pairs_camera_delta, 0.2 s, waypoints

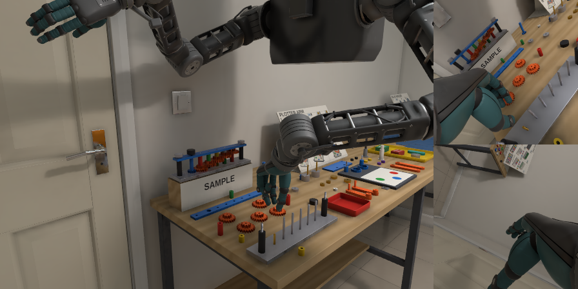R -324 -229 627, -86 40 32, -16 37 -91, 96, tips 15 -12 123, 21 106 124, 4 106 125, -13 107 122. L 150 149 776, 1 97 23, 35 21 -91, 23, tips 15 -28 124, 24 -66 126, 6 -66 125, -10 -40 66. Base. Camera 451, -2 -97 -23

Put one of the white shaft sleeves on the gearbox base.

R: position x=+0 y=+0 z=+0 rotation rx=-0.2 ry=+0.4 rz=-0.6 | L: position x=+37 y=-6 z=+45 rotation rx=+1.9 ry=+0.4 rz=-1.3 thumb thumb_x=+0 thumb_y=+0 thumb_z=+0 index index_x=+0 index_y=+0 index_z=+0 middle middle_x=+0 middle_y=+0 middle_z=+0 ring ring_x=+0 ring_y=+0 ring_z=+0 | base forward=+0 left=+0 turn_left=+0.0
